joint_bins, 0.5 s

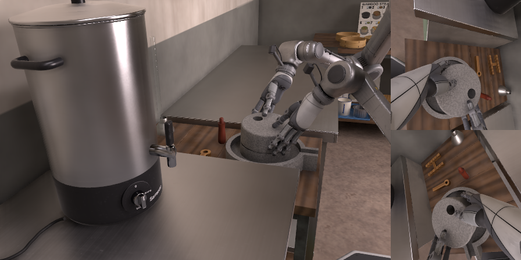R joints 8 33 -31 130 49 -75 111, 459 -65 946, -17 92 -35, 60 -19 -78, 59, tips 25 83 120, 35 154 106, 7 162 114, -22 150 112. L joints -4 3 -57 124 -28 -86 163, 441 -34 941, 67 -65 -36, -17 -61 77, 61, tips 26 -85 119, 37 -157 100, 8 -166 109, -23 -155 107. Torso joints 829. Base. Camera 392 978 1366, 27 -86 -42, -96 -28 -5

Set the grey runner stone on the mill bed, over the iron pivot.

148 142 137 139 134 103 143 122 128 127 129 129 130 126 128 137 121 126 136 119 135 126 133 161 139 79 108 113 128 129 129 128 128 128 128 122 125 127 124 125 128 128 128 128
